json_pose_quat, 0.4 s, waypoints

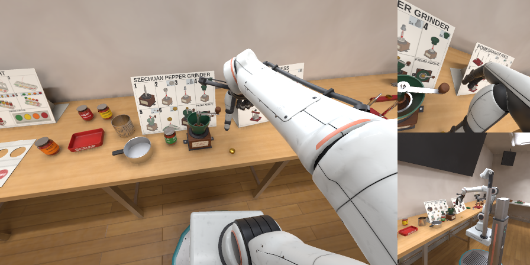R 505 3 999, 2 -1 -100, 92 -40 3, 126, tips 21 -7 177, 34 140 178, 9 140 178, -14 57 94, -31 56 84. Base. Head -1 48. Camera 19 155 1426, 67 -1 -74, -2 -100 0
{"arm": {"position": [0.505, 0.003, 0.999], "rotation": [0.010, 0.836, 0.548, 0.008], "gripper": 0.126, "thumb": [0.021, -0.007, 0.177], "index": [0.034, 0.140, 0.178], "middle": [0.009, 0.140, 0.178], "ring": [-0.014, 0.057, 0.094], "little": [-0.031, 0.056, 0.084]}, "base": [0.000, 0.000, 0.000], "head": [-0.017, 0.839]}

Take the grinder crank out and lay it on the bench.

{"arm": {"position": [0.538, 0.030, 1.059], "rotation": [0.019, 0.938, 0.346, 0.003], "ring": [-0.014, 0.058, 0.093], "little": [-0.030, 0.056, 0.084]}}
